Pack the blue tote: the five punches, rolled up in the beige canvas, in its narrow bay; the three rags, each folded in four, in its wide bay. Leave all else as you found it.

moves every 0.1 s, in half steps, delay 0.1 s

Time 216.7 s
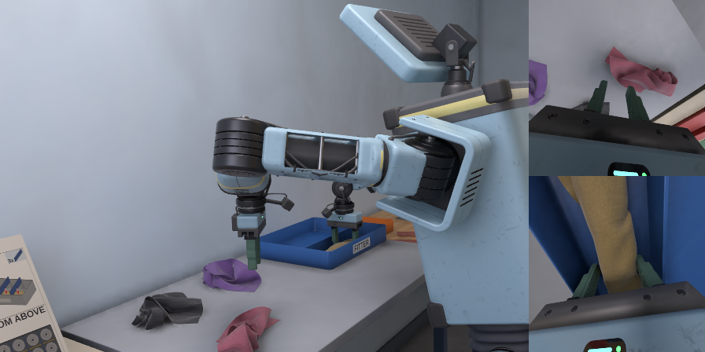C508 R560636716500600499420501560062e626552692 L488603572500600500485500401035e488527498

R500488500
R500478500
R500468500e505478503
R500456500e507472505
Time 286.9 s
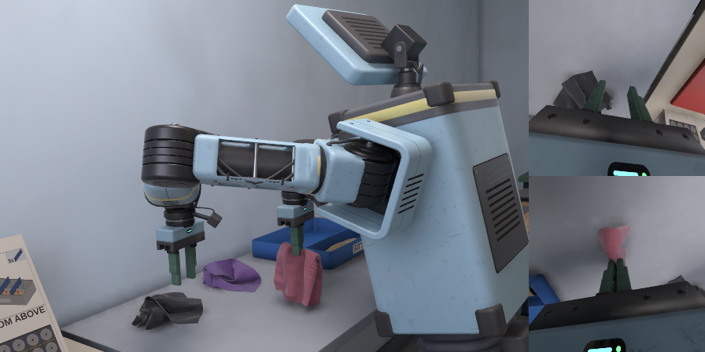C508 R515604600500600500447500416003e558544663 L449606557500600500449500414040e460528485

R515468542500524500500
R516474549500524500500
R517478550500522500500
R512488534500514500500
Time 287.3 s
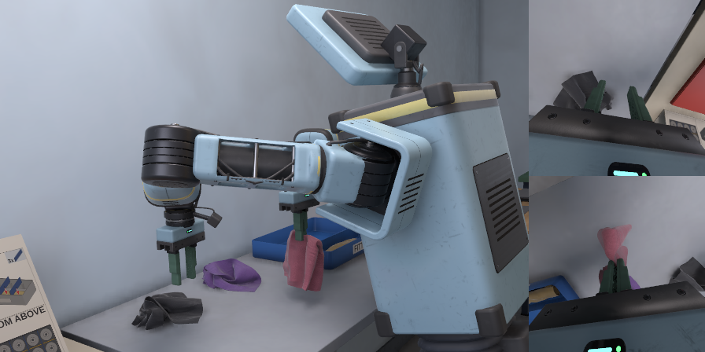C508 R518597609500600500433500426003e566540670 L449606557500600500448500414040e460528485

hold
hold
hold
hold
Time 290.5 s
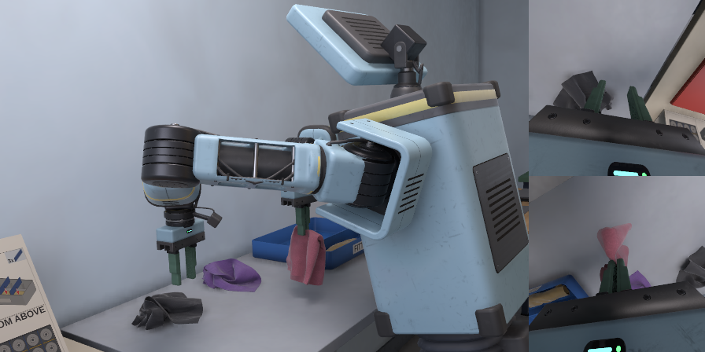C508 R519595613500600500428500430003e569539672 L449606557500600500448500414040e460528485

hold
R508486514
R518474529
R524470537
R525472539502500499500
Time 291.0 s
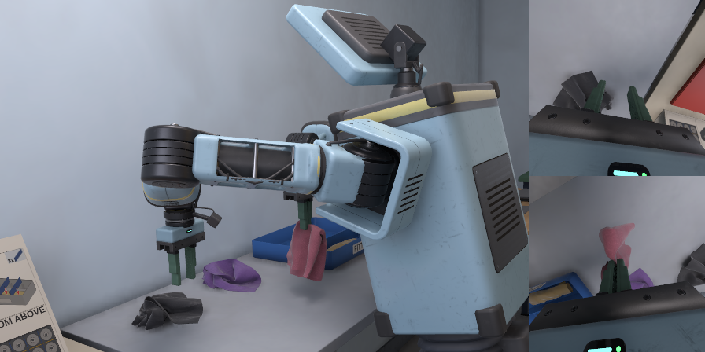C508 R522592617500600500428499430003e572538674 L448606557500600500448500414040e460528485

R525476541e542482521
R525484544e546486522
R527490547e550494522
R530494548
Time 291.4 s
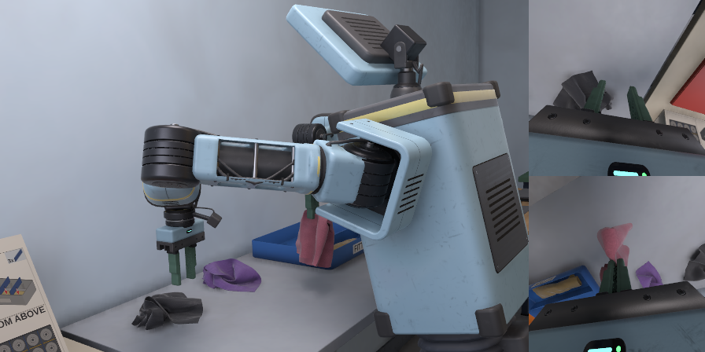C508 R528587626500600500428500430003e582535679 L449606557500600500448500414040e460528485

R531492552
R531496552
R531494555
R532494556
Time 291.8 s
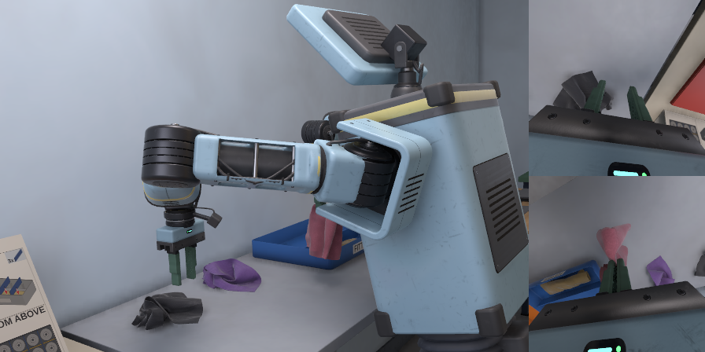C508 R534586638500600500428500430003e594535683 L449606557500600500449500414040e460528485

R534496560
R535496564
R536496566
R536496566e564498503
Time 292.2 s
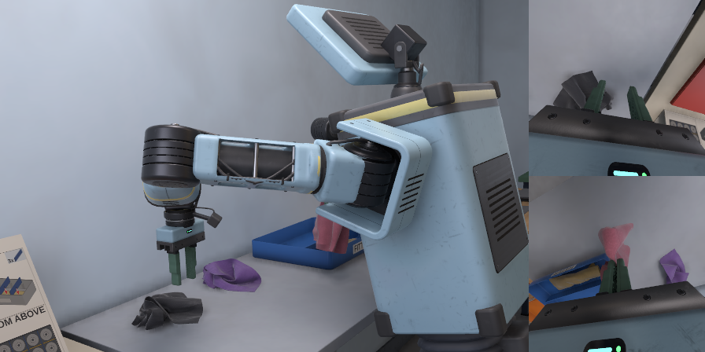C508 R542585651500600500428500430003e608536686 L449606557500600500448500414040e460528485

R536498568e561498500
R537496570e562502497
R540496573e559504494
R541498577e558504493
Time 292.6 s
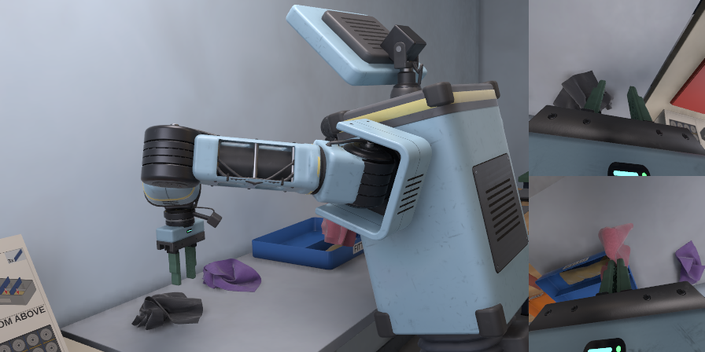C508 R550584666500600500428500430003e622537686 L448605557499600500449500414040e460528485

R541500577
R542498579502500499500
R544498582
R546498584
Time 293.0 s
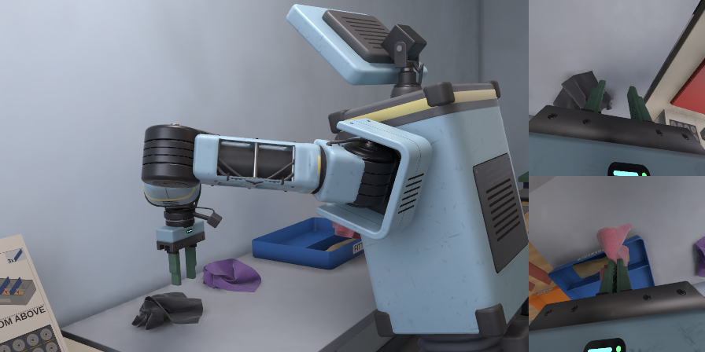C508 R560584683500600500429500430003e635538684 L449606557500600500448500414040e460528485

R547498588
R548500590
R547500592
R545500587
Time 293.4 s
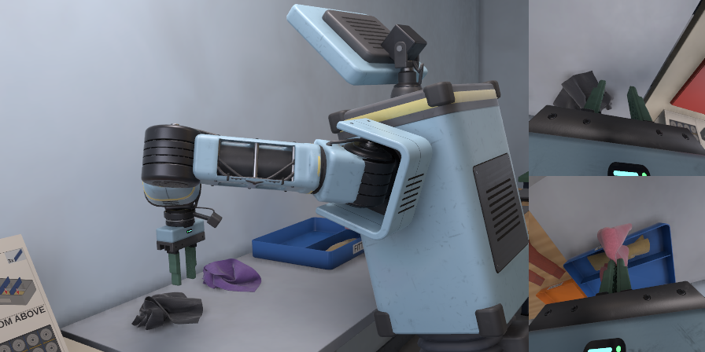C508 R570583702500600500429500430003e643539682 L449606557500600500448500414040e460528485

R528498555
R510500520
hold
hold
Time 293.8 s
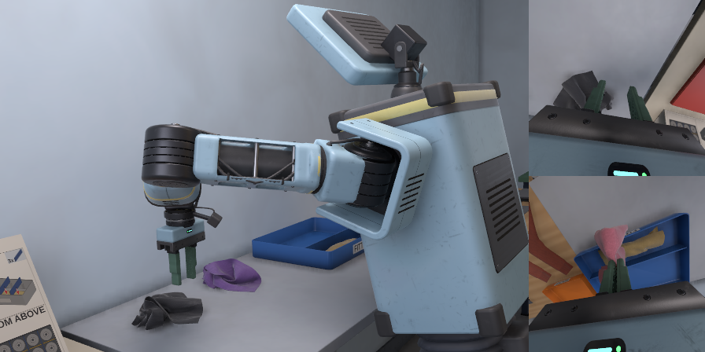C508 R575583712500600500429500430003e645540681 L449606557500600500449500414040e460528485

hold
hold
hold
hold
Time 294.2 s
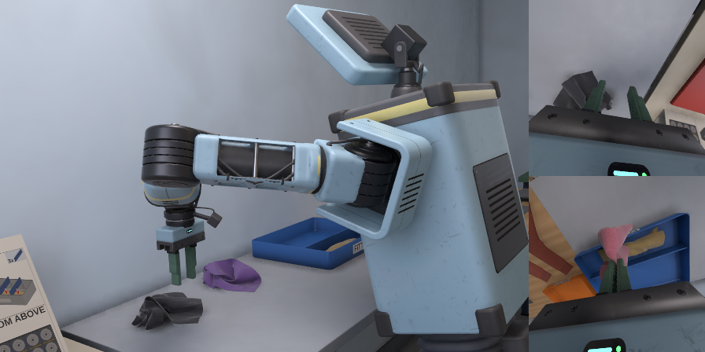C508 R575583712500600500428500430003e645540681 L449606557500600500449500414040e460528485

hold
hold
hold
hold
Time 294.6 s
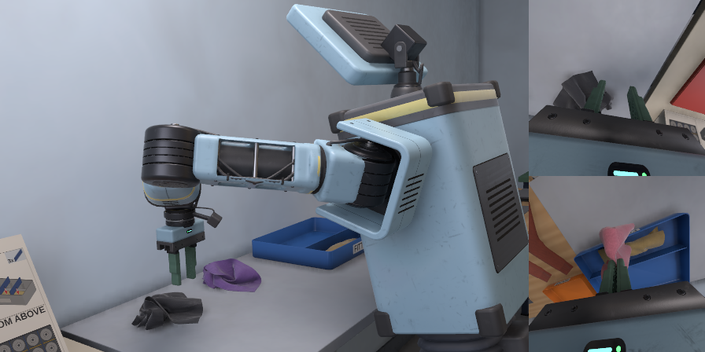C508 R575583712500600500428500430003e645540681 L449606557500600500448500414040e460528485

hold
hold
hold
hold
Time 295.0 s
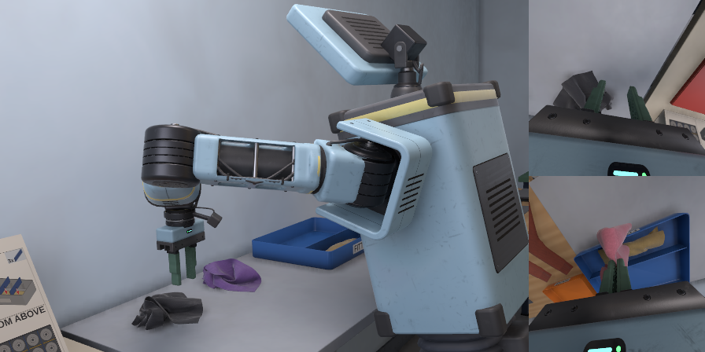C508 R575583712500600500428500430003e645540681 L449606557500600500448500414040e460528485

hold
hold
hold
hold
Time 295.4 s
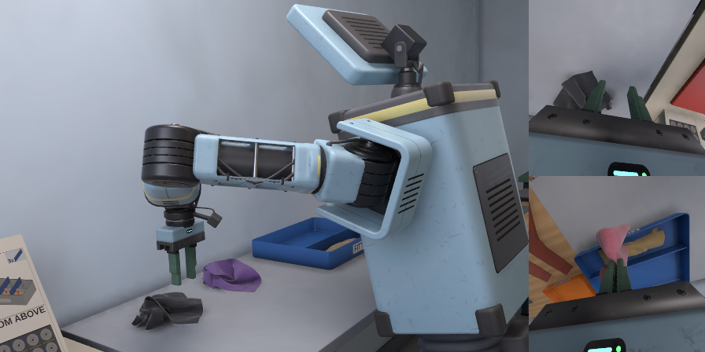C508 R575583712500600500428500430003e645540681 L449606557500600500448500414040e460528485

hold
hold
hold
hold
